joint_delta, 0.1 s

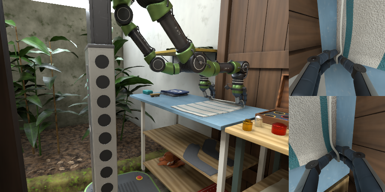R joints -3 32 60 -1 -96 -12, 730 -175 834, 56 15 -81, 78 21 58, 0, tips 0 -7 146, 12 4 147, -12 6 147. L joints -17 30 64 1 -98 18, 697 56 835, 59 1 -81, -81 -1 -59, 0, tips 0 4 146, 12 -7 148, -12 -5 147. Torso joints 637. Base. Camera -235 -946 1073, 36 92 -18, 93 -37 0

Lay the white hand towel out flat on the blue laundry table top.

R498502500496495501500t500520489i500486492m500486492 L499509490500496506500t500480488i500515492m500514492 B500500500
